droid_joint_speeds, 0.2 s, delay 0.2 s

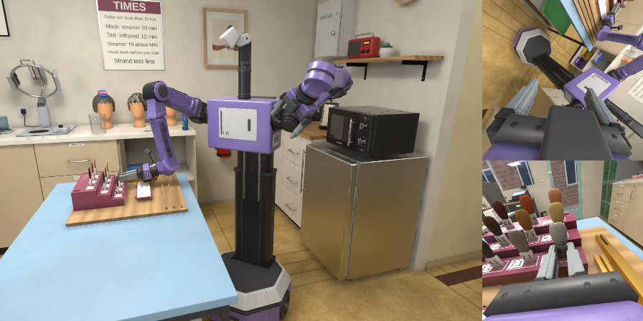R joints 120 12 3 125 5 110 142, 470 -406 64, 66 -74 -17, -75 -67 1, 21. L joints 150 47 26 74 44 -143 49, 449 325 357, -39 -58 -72, -19 -71 67, 94. Torso joints 742. Base. Camera 1437 611 516, -88 -40 -27, -41 91 1

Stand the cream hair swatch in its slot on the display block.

[0.00, 0.00, 0.02, 0.00, 0.03, 0.01, -0.02, 0.62, 0.01, 0.01, 0.00, 0.00, 0.00, 0.00, 0.00, 0.00, 0.000, 0.000, 0.000, 0.00]
